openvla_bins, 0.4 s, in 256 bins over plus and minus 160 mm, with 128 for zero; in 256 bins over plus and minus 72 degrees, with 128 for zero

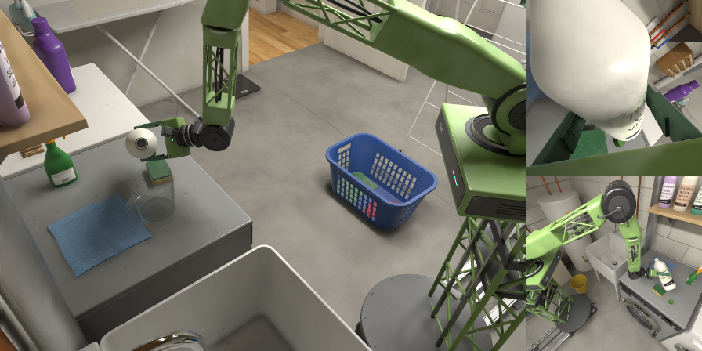R -357 -93 1251, -95 13 27, -17 -98 -12, 82. Base. Camera 935, 2 -75 -66

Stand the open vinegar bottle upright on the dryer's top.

112 116 133 102 138 129 187 128 128 128
